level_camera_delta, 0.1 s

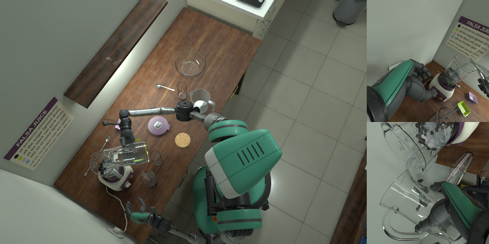R -344 1412 394, 22 -49 -84, -1 86 -51, 96, tips 16 -14 122, 22 102 123, 2 104 125, -12 107 121, -28 105 101. L -302 1491 170, -33 54 77, 92 0 40, 38, tips 15 -20 124, 21 -73 126, 4 -74 126, -13 -74 122, -28 -76 110. Base. Camera 1794, -4 93 37, 100 4 0

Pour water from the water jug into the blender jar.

R501496499501500497491t503570492i498449495m502461496r500490502l500498501 L501499500500500500500t500500500r500500500l500500500 B500500500
